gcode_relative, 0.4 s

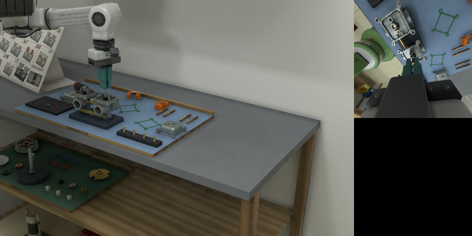R 622 -62 153, 0 0 -100, 95 -31 0, 8. Base. Camera -581 -1080 705, 78 48 -39, 53 -85 2

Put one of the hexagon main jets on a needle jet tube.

G91 G1 X-0.5 Y0.3 Z-1.5 A0.0 B0.0 C0.0 S0.0
